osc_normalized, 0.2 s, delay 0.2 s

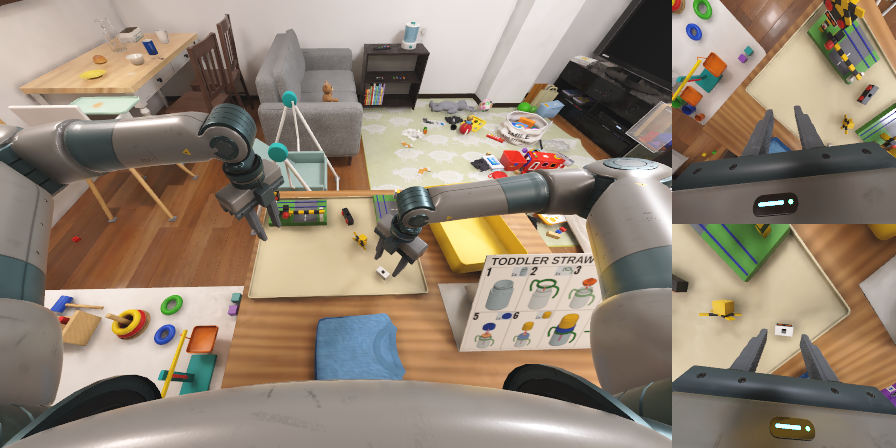R 440 -164 80, 0 4 -100, -78 -63 -3, 61. L 464 159 239, 0 0 -100, 81 -58 0, 39. Camera 131 -1 696, 60 -1 -80, -2 -100 0

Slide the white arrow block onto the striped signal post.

[0.001, 0.002, -0.012, 0.000, 0.000, 0.001, 0.02, -0.002, -0.001, 0.001, 0.000, 0.000, 0.001, 0.40]
